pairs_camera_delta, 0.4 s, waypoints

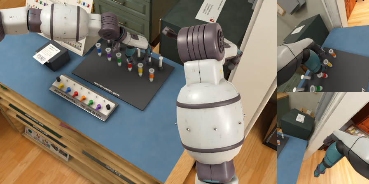R 212 -51 881, 2 57 82, 76 -54 36, 119, tips 21 -14 152, 30 130 154, 6 130 155. L -1 -147 1402, 1 58 82, -95 26 -17, 29, tips 22 -34 152, 33 -83 154, 9 -85 154. Base. Camera 1189, -2 -57 -82

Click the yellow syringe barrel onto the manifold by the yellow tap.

R: position x=+0 y=+0 z=+1 rotation rx=+0.0 ry=-0.2 rz=+0.1 thumb thumb_x=+0 thumb_y=+0 thumb_z=+0 middle middle_x=+0 middle_y=+0 middle_z=+0 | L: position x=+0 y=+5 z=+8 rotation rx=+0.3 ry=+0.2 rz=-0.1 grip=+4 thumb thumb_x=-1 thumb_y=+4 thumb_z=+1 index index_x=+0 index_y=-1 index_z=+1 middle middle_x=+0 middle_y=+0 middle_z=+1 | base forward=+0 left=+0 turn_left=+0.0
